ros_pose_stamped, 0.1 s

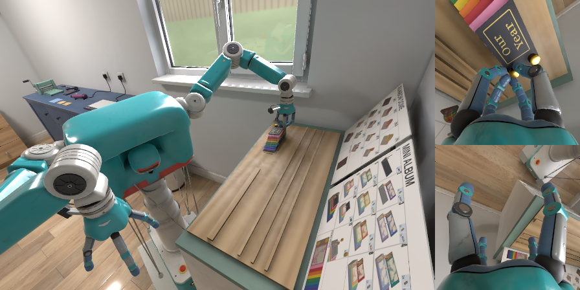R 457 -164 208, -1 -1 -100, 0 100 -1, 126, tips 0 -73 123, 72 0 123, 0 72 123, -72 0 123. L 251 664 73, 1 1 -100, -88 -48 -1, 10, tips 0 21 126, 11 0 124, 0 -2 118, -9 0 122. Base. Camera 814 -109 611, -70 44 -56, 60 79 -13
right_pose: {position: {x: 0.4567, y: -0.1637, z: 0.2078}, orientation: {x: 0.000, y: -1.000, z: 0.004, w: 0.003}}
right_gripper: {position: 0.1261}
right_thumb: {thumb_x: 0.0000, thumb_y: -0.0726, thumb_z: 0.1232}
right_index: {index_x: 0.0724, index_y: 0.0000, index_z: 0.1233}
right_middle: {middle_x: 0.0000, middle_y: 0.0724, middle_z: 0.1233}
right_ring: {ring_x: -0.0724, ring_y: 0.0000, ring_z: 0.1233}
left_pose: {position: {x: 0.2509, y: 0.6638, z: 0.0730}, orientation: {x: -0.859, y: 0.511, z: -0.004, w: 0.005}}
left_gripper: {position: 0.0095}
left_thumb: {thumb_x: 0.0000, thumb_y: 0.0210, thumb_z: 0.1256}
left_index: {index_x: 0.0106, index_y: 0.0000, index_z: 0.1237}
left_middle: {middle_x: 0.0000, middle_y: -0.0019, middle_z: 0.1184}
left_ring: {ring_x: -0.0092, ring_y: 0.0000, ring_z: 0.1216}
base: {forward: 0.0000, left: 0.0000, turn_left: 0.000}

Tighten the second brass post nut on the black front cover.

right_pose: {position: {x: 0.4561, y: -0.1626, z: 0.2082}, orientation: {x: 0.000, y: -1.000, z: 0.005, w: 0.003}}
left_pose: {position: {x: 0.2444, y: 0.6632, z: 0.0657}, orientation: {x: -0.694, y: 0.720, z: 0.004, w: -0.001}}
left_gripper: {position: 0.0000}
left_thumb: {thumb_x: 0.0000, thumb_y: 0.0026, thumb_z: 0.1182}
left_index: {index_x: -0.0024, index_y: 0.0000, index_z: 0.1157}
left_middle: {middle_x: 0.0000, middle_y: 0.0021, middle_z: 0.1164}
left_ring: {ring_x: 0.0014, ring_y: 0.0000, ring_z: 0.1155}
base: {forward: -0.0002, left: 0.0002, turn_left: 0.000}
